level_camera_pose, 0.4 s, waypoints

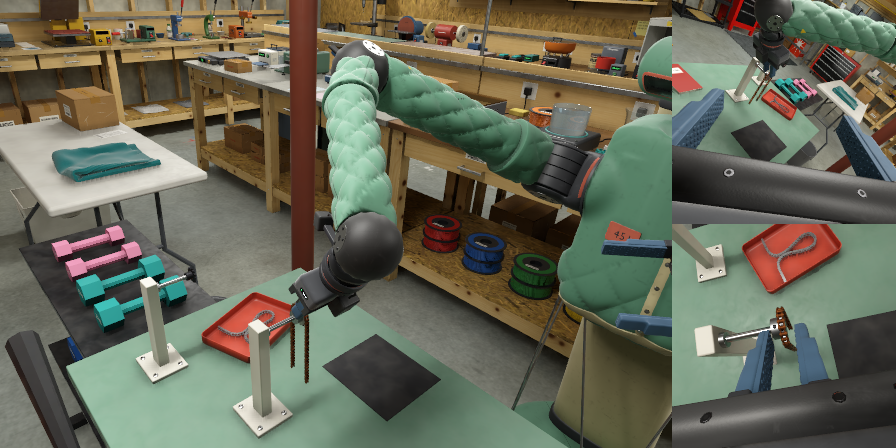R -31 468 629, -40 80 45, 75 0 66, 22. L 379 336 523, -96 10 26, 21 -33 92, 110. Camera 665, 2 45 89, 100 -3 0
R492617407460580545575500566022 L595584381404510526521467592110

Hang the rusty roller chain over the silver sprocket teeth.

R497604401460580545575500566059
